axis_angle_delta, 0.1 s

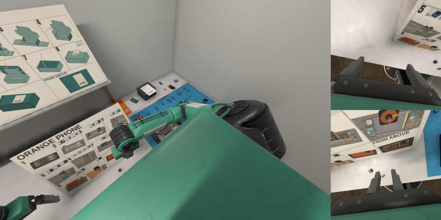R 355 -10 94, 9 14 -99, -12 -98 -15, 28. L 365 334 154, 0 0 -100, 2 -100 0, 110. Base. Head -42 53. Camera 109 -48 688, 44 -40 -80, -67 -75 0

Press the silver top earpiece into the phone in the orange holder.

right position: -1.8 2.1 -1.6; rotation: -0.23 0.11 0.97 16.6
left position: 0.0 0.0 0.0; rotation: 0.66 -0.75 -0.01 0.1
base: 0.0 0.0 0.0
